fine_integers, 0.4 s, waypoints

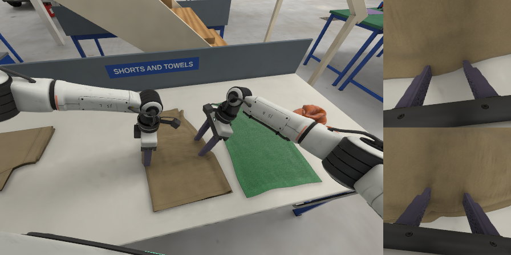R 515 34 837, -15 42 -89, 94 34 0, 67. L 440 235 835, -9 23 -97, -94 -35 1, 66. Base. Head 9 49. Camera 147 12 1368, 65 10 -75, 15 -99 0
51465,3443,83676,-15675,-22394,-3739,6696,44001,23540,83462,-24575,17043,3077,6592,0,0,0,1515,8506

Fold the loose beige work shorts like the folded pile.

51425,3289,82864,-15684,-22395,-3741,6695,44038,23153,82579,-24577,17049,3053,6592,0,1,-3,1509,8506
